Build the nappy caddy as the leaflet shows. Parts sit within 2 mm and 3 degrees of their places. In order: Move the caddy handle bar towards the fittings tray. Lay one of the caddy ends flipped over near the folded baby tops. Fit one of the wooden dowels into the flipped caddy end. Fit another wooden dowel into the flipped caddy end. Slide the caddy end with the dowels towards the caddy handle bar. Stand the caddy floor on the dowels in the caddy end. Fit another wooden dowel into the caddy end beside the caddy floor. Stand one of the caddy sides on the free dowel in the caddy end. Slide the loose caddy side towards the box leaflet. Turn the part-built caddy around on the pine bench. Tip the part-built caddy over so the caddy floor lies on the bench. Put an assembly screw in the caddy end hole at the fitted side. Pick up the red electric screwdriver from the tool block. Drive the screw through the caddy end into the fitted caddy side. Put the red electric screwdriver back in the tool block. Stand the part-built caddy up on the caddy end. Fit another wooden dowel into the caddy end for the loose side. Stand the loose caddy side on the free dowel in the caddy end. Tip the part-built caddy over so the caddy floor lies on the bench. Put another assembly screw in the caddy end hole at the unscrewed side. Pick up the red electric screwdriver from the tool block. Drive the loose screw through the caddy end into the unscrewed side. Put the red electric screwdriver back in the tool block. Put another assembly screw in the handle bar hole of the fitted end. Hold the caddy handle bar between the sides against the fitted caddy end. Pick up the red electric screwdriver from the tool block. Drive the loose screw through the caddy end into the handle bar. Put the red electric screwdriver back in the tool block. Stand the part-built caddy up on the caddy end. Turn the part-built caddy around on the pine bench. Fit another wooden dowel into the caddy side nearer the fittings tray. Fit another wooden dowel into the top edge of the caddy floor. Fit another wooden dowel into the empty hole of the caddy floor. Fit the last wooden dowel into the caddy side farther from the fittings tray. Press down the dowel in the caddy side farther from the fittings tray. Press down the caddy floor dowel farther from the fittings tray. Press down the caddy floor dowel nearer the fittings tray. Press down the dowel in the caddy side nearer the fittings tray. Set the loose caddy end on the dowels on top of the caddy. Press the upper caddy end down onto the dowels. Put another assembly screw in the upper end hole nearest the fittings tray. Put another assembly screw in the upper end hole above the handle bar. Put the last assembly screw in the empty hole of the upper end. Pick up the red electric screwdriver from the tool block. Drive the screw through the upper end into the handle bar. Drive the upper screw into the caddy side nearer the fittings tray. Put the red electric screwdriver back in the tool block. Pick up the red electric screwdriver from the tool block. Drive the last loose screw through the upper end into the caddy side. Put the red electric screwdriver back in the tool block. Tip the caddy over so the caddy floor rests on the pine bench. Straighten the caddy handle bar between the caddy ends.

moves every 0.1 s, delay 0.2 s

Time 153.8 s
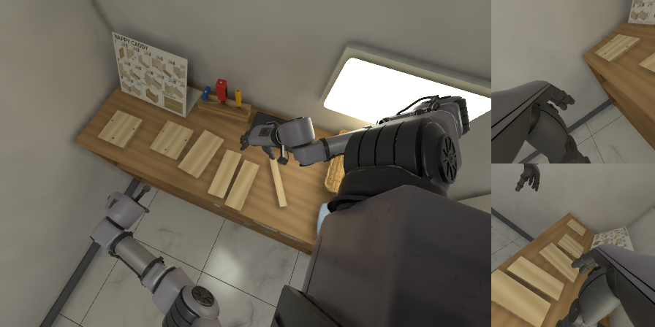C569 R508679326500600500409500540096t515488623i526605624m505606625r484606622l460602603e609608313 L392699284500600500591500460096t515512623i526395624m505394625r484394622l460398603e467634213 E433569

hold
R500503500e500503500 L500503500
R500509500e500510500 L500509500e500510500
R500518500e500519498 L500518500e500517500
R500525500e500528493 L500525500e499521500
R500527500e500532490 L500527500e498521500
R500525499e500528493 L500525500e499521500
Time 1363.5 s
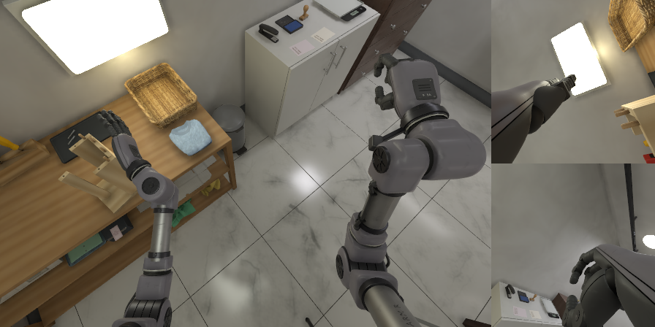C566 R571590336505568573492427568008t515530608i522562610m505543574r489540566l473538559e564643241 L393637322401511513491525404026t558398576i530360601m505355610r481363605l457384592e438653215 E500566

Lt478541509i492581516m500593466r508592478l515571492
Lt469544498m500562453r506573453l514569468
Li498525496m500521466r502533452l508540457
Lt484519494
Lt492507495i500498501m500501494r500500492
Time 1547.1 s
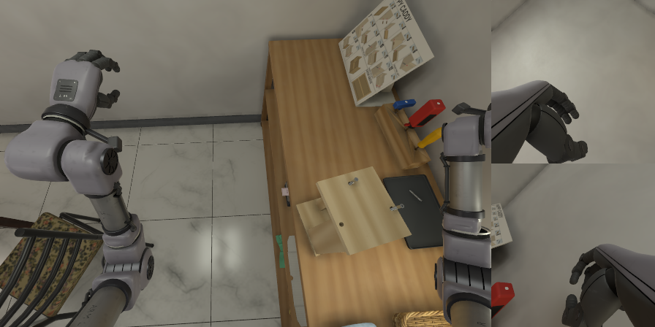C566 R656615331546584528559448562007t516531609i522562610m505543575r489540566l473537560e608626230 L424590338498567574490574433037t515479624i523428625m505427625r487428622l466426610e426643243 E500566

R505561480495508514500
R505560476495508513500
R505559474495509513500
R505555471495509512500
R505554469495510512500
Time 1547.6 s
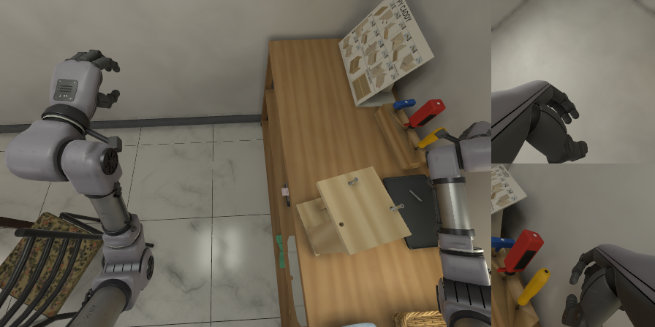C566 R658647321526595517577469556007t516531609i522562610m505543575r489540566l473537560e608629220 L424590338498567574490574433037t515479624i523428625m505427625r487428622l466426610e426643243 E500566

R505554465495511511500
R505552464494512511500
R504546465495511509500
R503540467495510508500
R502531472496508506500
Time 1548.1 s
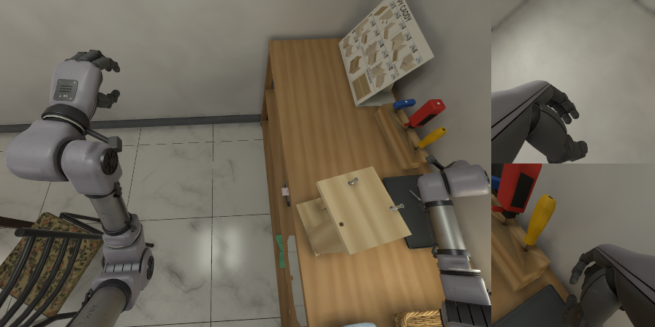C566 R659675303508600505591491541007t516531609i522562610m505543575r489540566l473537560e608631211 L424590338498567574490574433037t515479624i523428625m505427625r487428622l466426610e426643243 E500566

R502522479497506504500
R501510490499503502500
hold
R500500500
R500500500
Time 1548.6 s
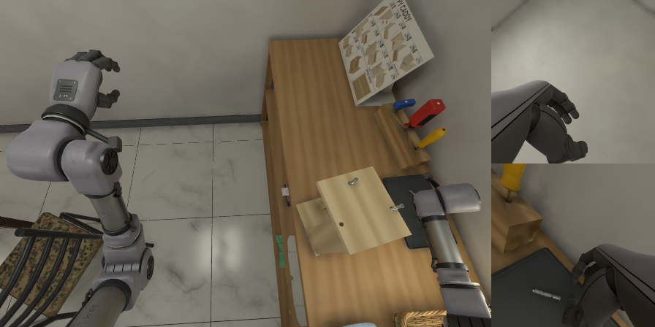C566 R659687292500600500595500532007t516531609i522562610m505543575r489540566l473537560e608632206 L424590338498567574490574433037t515479624i523428625m505427625r487428622l466426610e426643243 E500566

R500501501
R499507504
R497514507
R496520507
R497522506
R499519503
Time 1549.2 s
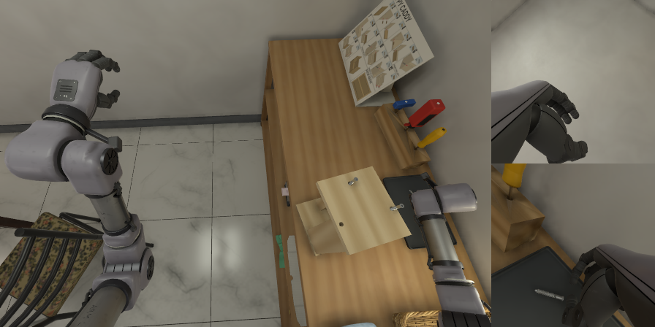C566 R659691294500600500595500532007t516531609i522562610m505543575r489540566l473537560e604635210 L424590338498567574490574433037t515479624i523428625m505427625r487428622l466426610e427643243 E500566

R499515501500500500500
R500508500
hold
hold
hold
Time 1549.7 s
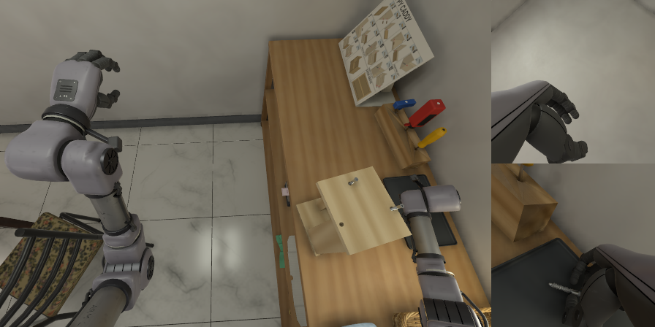C566 R658698295500600500595500532006t516531609i522562610m505543575r489540566l473537560e601637213 L424590338498567574490574433037t515479624i523428625m505427625r487428622l466426610e426643243 E500566

hold
Rt500501500
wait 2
Rt500504500i500496500
Rt500504500i500495500
Rt500504500
R499502499t500503500i500495500
Ri500495500
Rt500502500i500495500
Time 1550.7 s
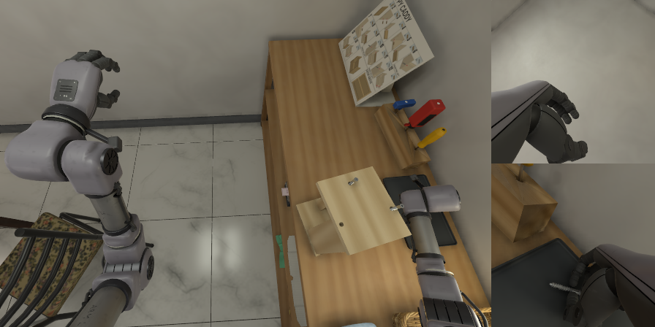C566 R658698295500600500595500532000t516536608i522557609m505543575r489540566l473537560e601637213 L424590338498567574490574433037t515479624i523428625m505427625r487428622l466426610e426643243 E500566

R500501500t500499500i500500499
Rt500502498i500499498m500500498r500500498l500500498
Ri500498498m500500497r500500497
Rt500503499i500497499m500500497l500500497
R500501500m500500497r500500497
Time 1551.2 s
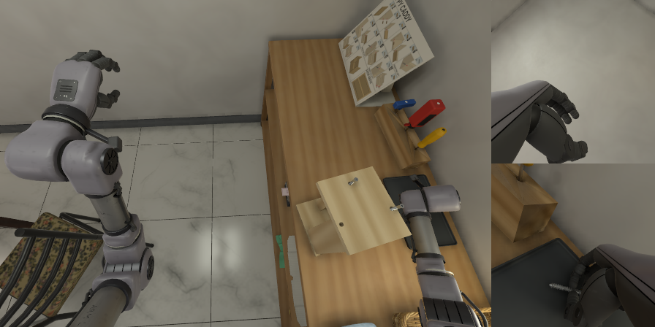C566 R658698295500600500595500532000t516537607i522554608m505544574r489540565l473538559e601637213 L424590338498567574490574433037t515479624i523428625m505427625r487428622l466426610e426643243 E500566

Rm500500497r500500497l500500498
Rt501503499i500497499m500500497l500500498
Rm500500497r500500497l500500498
R500502499m500500497l500500498
hold
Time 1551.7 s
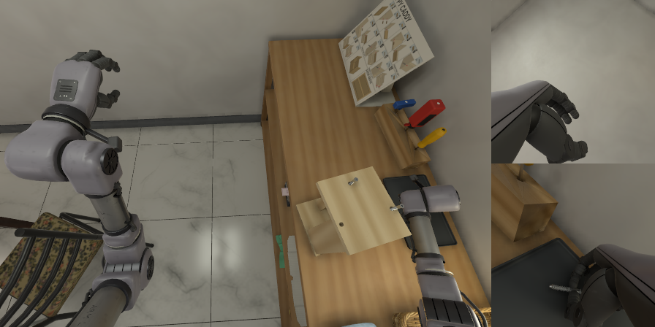C566 R658698295500600500595500532000t515537607i521553608m505544568r489540560l473538555e601637213 L424590338498567574490574433037t515479624i523428625m505427625r487428622l466426610e426643243 E500566

Rm500500497r500501498l500501498
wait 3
R499498499m500501500r500501499l500501499
R499494499
R500490500
R501488501
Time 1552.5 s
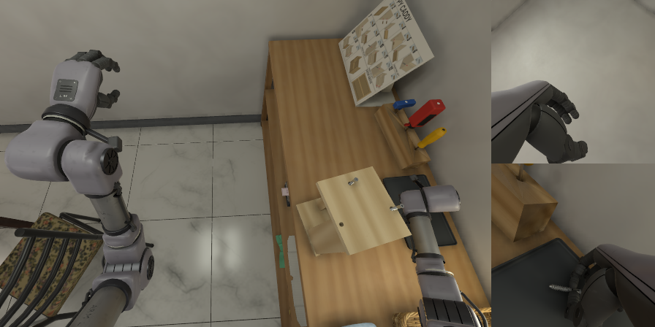C566 R658698295500600500595500532000t515537607i521553609m505544564r488542557l473539552e601637212 L424590338498567574490574433037t515479624i523428625m505427625r487428622l466426610e426643243 E500566

R500482501
R500477500
R500483500
R500493500
hold
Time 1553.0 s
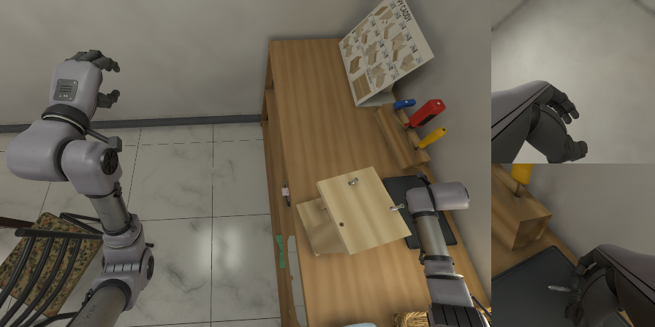C566 R658689295500600500595500532000t516537607i521553609m505545565r488542557l472539552e605634210 L424590338498567574490574433037t515479624i523428625m505427625r487428622l466426610e426643243 E500566

hold
hold
hold
R498486509502497499500
R496471518504493497500
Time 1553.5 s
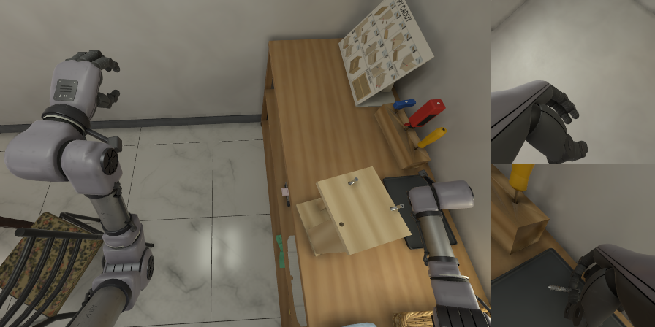C566 R658689295500600500595500532000t516537607i521553609m505545565r488542557l472539552e605634210 L424590338498567574490574433037t515479624i523428625m505427625r487428622l466426610e426643243 E500566

R492458526506488495500
R487452528507485494500
R481448529508484494500
R477449528508483493500
R472450526507482493500
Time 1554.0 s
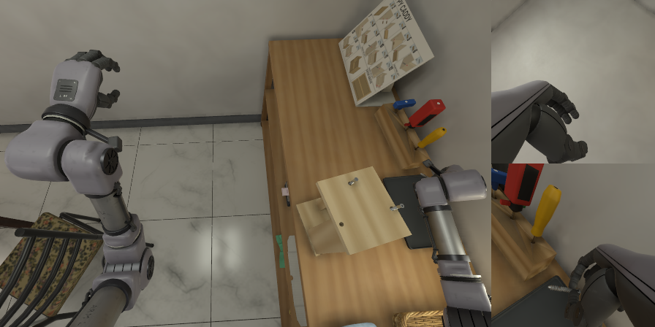C566 R653668308507599511586488550000t516537607i521553609m505545565r488542557l472539552e610630210 L424590338498567574490574433037t515479624i523428625m505427625r487428622l466426610e426643243 E500566

R469452523507481492500
R465452520507480492500
R462454518507480491500
R459457514507480491500
R456457512508479490500
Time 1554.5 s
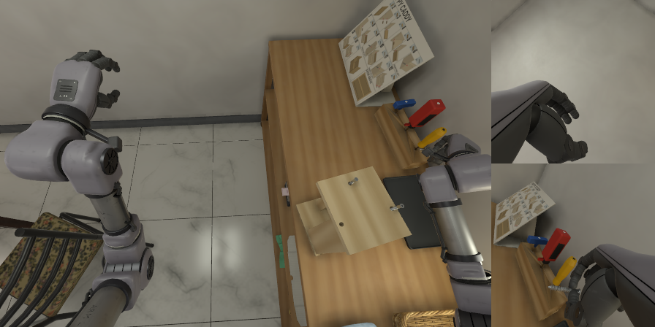C566 R637643320516595526562470572000t516537607i521553609m505545565r488542557l472539552e612628210 L424590338498567574490574433037t515479624i523428625m505427625r487428622l466426610e426643243 E500566

R454460509508479489500
R453460507508479488500
R451461504509480486500
R452461501511481486500
R452462498512481485500
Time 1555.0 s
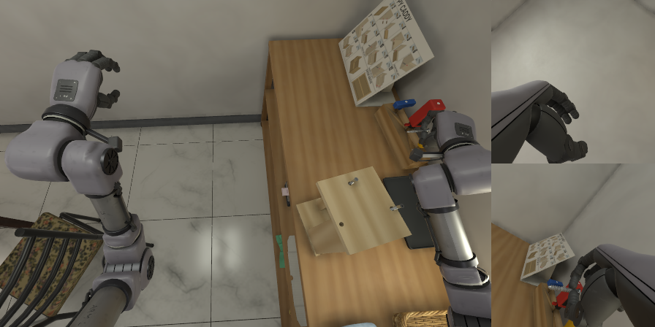C566 R614621326523586546524449583000t516537607i521553609m505545565r488542557l472539552e608631211 L424590338498567574490574433037t515479624i523428625m505427625r487428622l466426610e427643243 E500566

R453461496513482483500
R459465494513485484500
R465469494513489485500
R475475494511492488500
R483482496509495492500
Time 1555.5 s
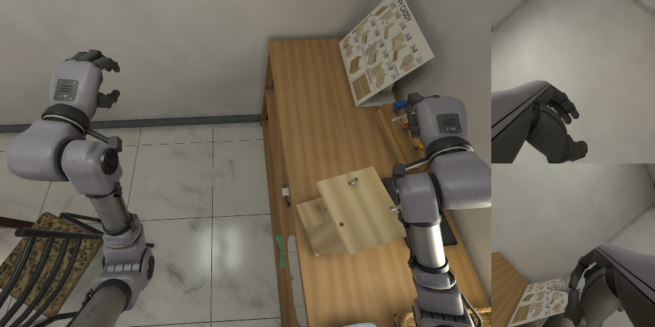C566 R592602325529566570485432571000t516537607i521553609m505545565r488542557l472539552e596640214 L424590338498567574490574433037t515479624i523428625m505427625r487428622l466426610e427643243 E500566

R492491497
R497498499501499499500
hold
hold
hold
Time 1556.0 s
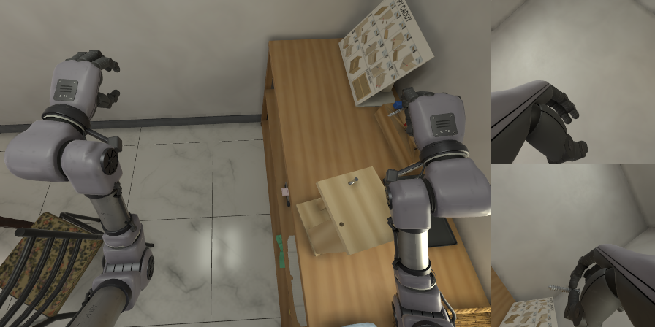C566 R588597324530558576476428565000t516537607i521553609m505545565r488542557l472539552e591643215 L424590338498567574490574433037t515479624i523428625m505427625r487428622l466426610e426643243 E500566

hold
hold
hold
R499500500
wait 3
B497503503
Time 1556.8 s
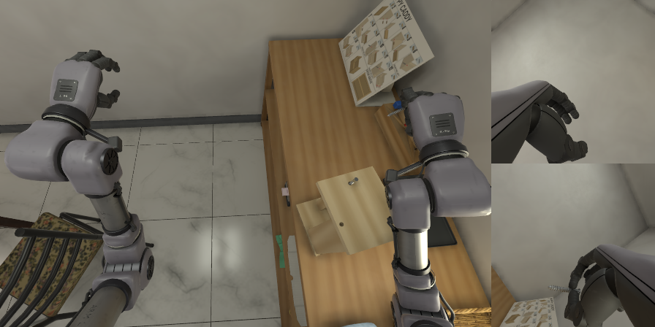C566 R587597324530558576476428565000t516537607i521553609m505545565r488542557l472539552e590643215 L424590338498567574490574433037t515479624i523428625m505427625r487428622l466426610e426643243 E500566

B489510512
R499501499 B478520524
R498502497500500500500 B467529536
B459536544
B455540548
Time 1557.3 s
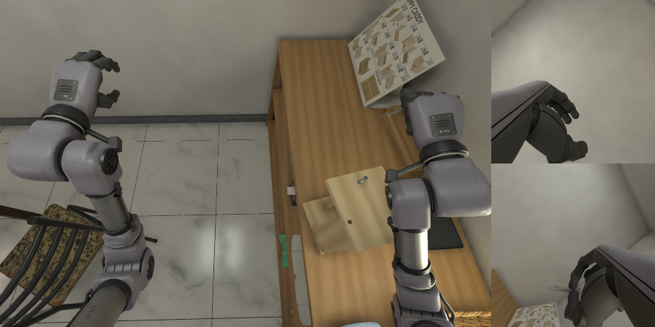C566 R588597324530558576476428565000t516537607i521553609m505545565r488542557l472539552e591643215 L424590338498567574490574433037t515479624i523428625m505427625r487428622l466426610e426643243 E500566

R500500500 B454541550
B458537546
B464531539
B473524529
R501500500 B486513516
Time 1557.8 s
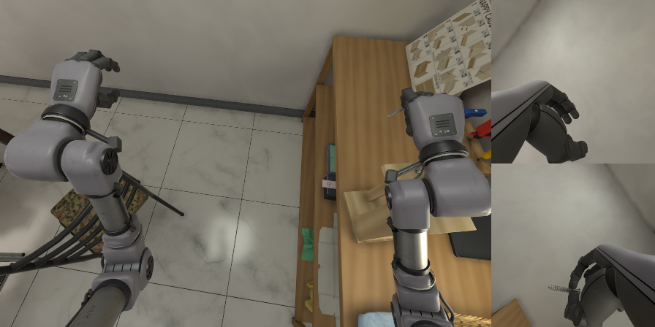C566 R587597324530558576476428565000t516537607i521553609m505545565r488542557l472539552e590643215 L424590338498567574490574433037t515479624i523428625m505427625r487428622l466426610e426643243 E500566

hold
hold
hold
hold
hold
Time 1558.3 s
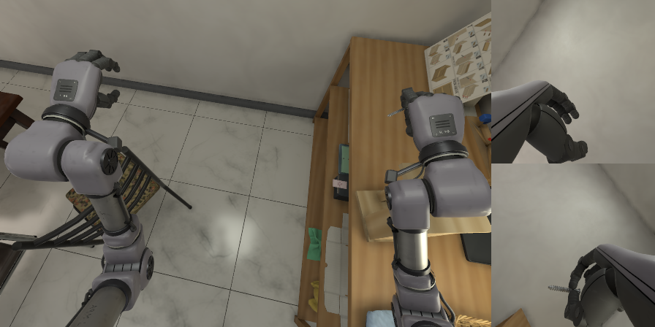C566 R588597324530558576476428565000t516537607i521553609m505545565r488542557l472539552e590643215 L424590338498567574490574433037t515479624i523428625m505427625r487428622l466426610e426643243 E500566

hold
hold
R511499495497507498500
R523498490495514495500
R531497486492520492500
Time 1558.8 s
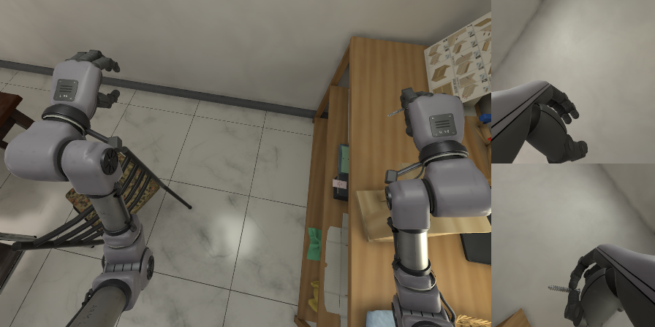C566 R589597323533559574477429567000t516537607i521553609m505545565r488542557l472539552e591643215 L424590338498567574490574433037t515479624i523428625m505427625r487428622l466426610e426643243 E500566

R532498483491524491500
R530499481490526490500
R526500481489527490500
R523500482489527490500
R519500483489527491500
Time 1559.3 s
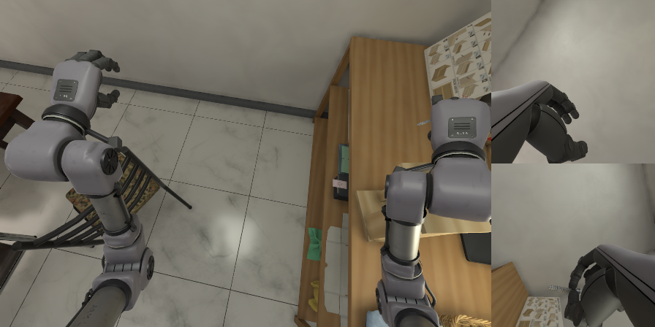C566 R605596313566560544498443582000t516537607i521553609m505545565r488542557l472539552e580645225 L424590338498567574490574433037t515479624i523428625m505427625r487428622l466426610e427643243 E500566

R515500483489527491500
R512500483489526491500
R508501483489526490500
R505501482489526490500
R501501483489526490500
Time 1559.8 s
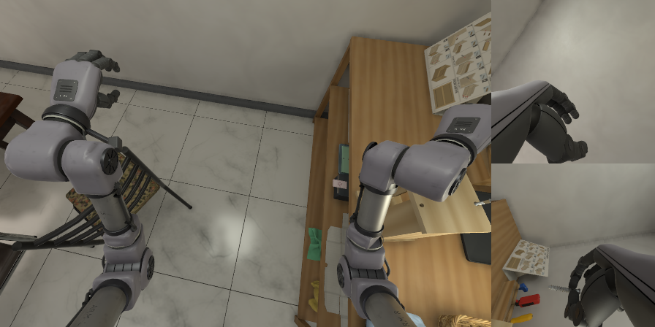C566 R614596302585553498529457585000t516537607i521553609m505545565r488542557l472539552e562645237 L424590338498567574490574433037t515479624i523428625m505427625r487428622l466426610e427643243 E500566

R498501483489526491500
R494501483489527491500
R491501482489526490500
R488501483489526490500t501503500i500496498
R486501483490525491500
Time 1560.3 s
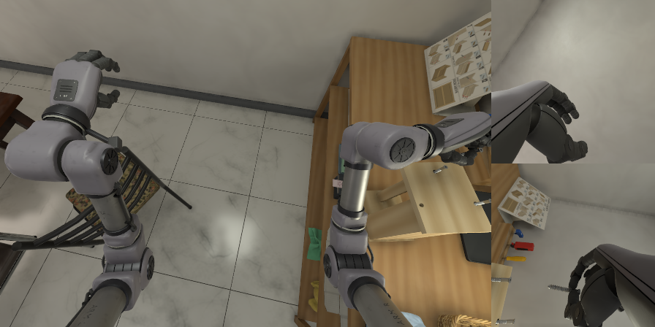C566 R611596291580534450560465572000t516537607i521553609m505545565r488542557l472539552e556643242 L424590338498567574490574433037t515479624i523428625m505427625r487428622l466426610e427643243 E500566

R483501484491524491500
R482501485492521492500
R483501488493517494500
R487501491495512497500
R493501495497506499500
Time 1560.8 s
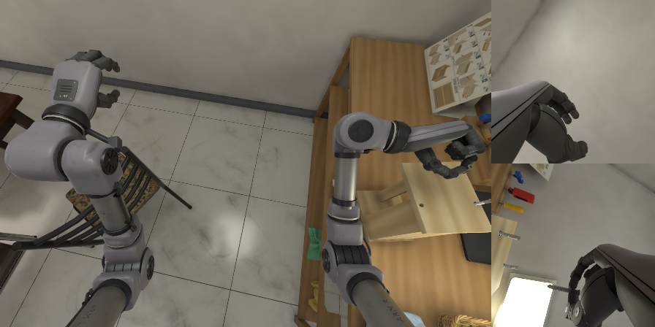C566 R602596282558513420578464551000t516537608i521553609m505545565r488542557l472539552e555642245 L424590338498567574490574433037t515479624i523428625m505427625r487428622l466426610e427643243 E500566

Rt501502499i500498499m500500501r500500501l500500501
R500500500500501500500m500499502r500499502l500500502
Rr500499503
Rm500500502l500499502
hold
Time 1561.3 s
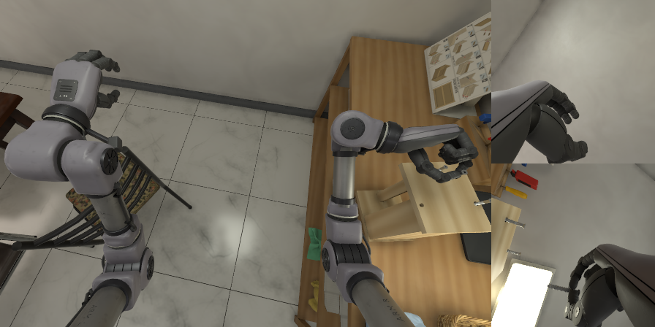C566 R600596281553510416581465547000t516537608i521553609m505544566r488541559l472539554e555642245 L424590338498567574490574433037t515479624i523428625m505427625r487428622l466426610e426643243 E500566

hold
hold
R501499500
hold
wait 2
R503510496499500499500
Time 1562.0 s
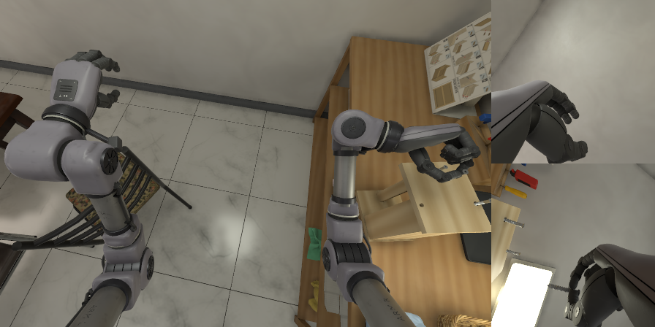C566 R600596281553511416581465547000t516537608i521553609m505544567r488541560l473538555e556641245 L424590338498567574490574433037t515479624i523428625m505427625r487428622l466426610e426643243 E500566

R506521491498500499500
R508532486497500499500
R509537485497500500500
R508537488
R506531492499500500500
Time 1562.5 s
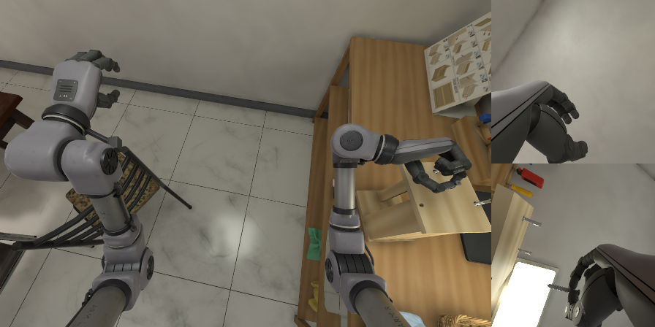C566 R603607276553507416581465548000t516537608i521553609m505544567r488541560l473538555e558646236 L424590338498567574490574433037t515479624i523428625m505427625r487428622l466426610e426643243 E500566

R503525496
R501519498
R500510500500500500500
hold
hold
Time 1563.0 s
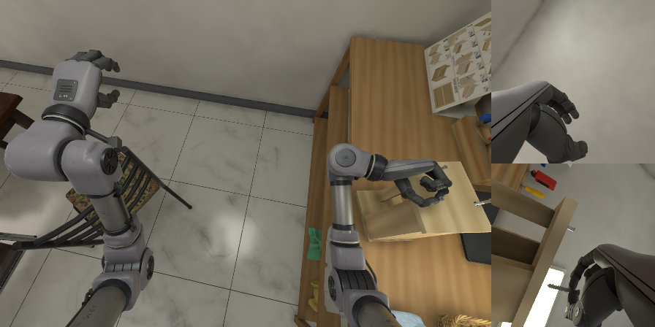C566 R605619274553506415581466548000t516537608i521553609m505544567r488541560l473538555e559649229 L424590338498567574490574433037t515479624i523428625m505427625r487428622l466426610e426643243 E500566

hold
R499503500499500501500
R499506500
R500507500
R500505500
R500504500
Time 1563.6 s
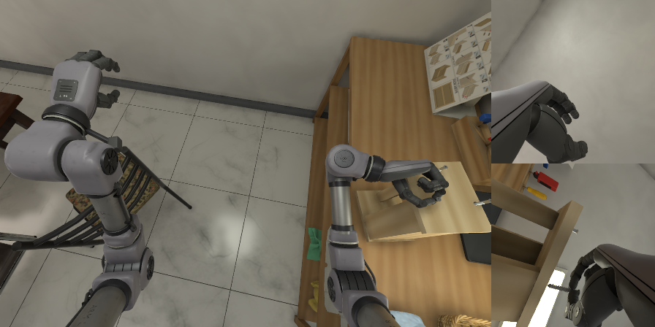C566 R604620274553505415581467549000t516537608i521553609m505544567r488541560l473538555e559649228 L424590338498567574490574433037t515479624i523428625m505427625r487428622l466426610e426643243 E500566

R500503500
R501503500
R501502499
R500502499
R499502499
